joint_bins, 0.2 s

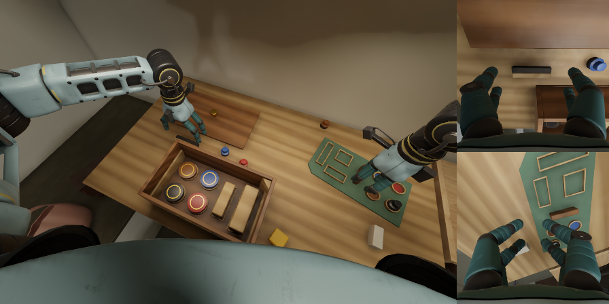R joints 86 97 -90 137 -94 87 -90, 319 -340 920, 0 -2 -100, 65 -76 1, 28, tips 18 -22 131, 19 23 131, -19 22 131, -19 -21 131. L joints 89 46 -99 102 -93 80 -54, 470 179 875, -1 0 -100, -34 -94 0, 108, tips 18 62 131, 19 -62 131, -19 -62 131, -19 62 131. Torso joints 670. Base. Camera 119 4 1353, 50 4 -87, 8 -100 0

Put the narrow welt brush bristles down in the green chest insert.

130 91 136 125 134 136 162 64 128 128 128 128 128 128 128 128 128 128 128 128 121 126 124 124 122 120 127 246 128 128 128 128 128 128 128 128 128 128 128 128 128 128 128 128
